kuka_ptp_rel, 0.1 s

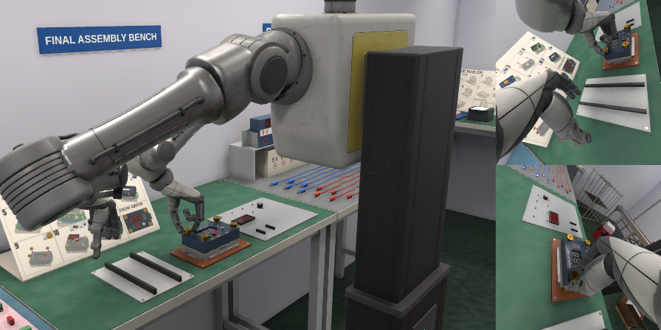R joints 79 2 -98 82 100 -96 -144, 453 70 875, 0 1 -100, -51 -86 0, 9, tips 16 33 134, 17 69 136, 7 47 80, -11 44 71. L joints 8 73 -40 128 55 -41 2, 461 315 914, 0 0 -100, -64 77 0, 84, tips 11 -1 133, 26 -101 135, 7 -101 135, -11 -43 71. Torso joints 845. Base. Camera -498 898 1418, 64 -72 -28, -75 -66 0

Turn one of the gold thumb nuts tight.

R: PTP_REL {A1 -0.48, A2 0.25, A3 0.80, A4 -0.99, A5 1.13, A6 0.20, A7 2.15}
R: GRIP(3.1)
R: SET_index({index_x 0.1, index_y -1.0, index_z -0.5})
L: GRIP(84.0)
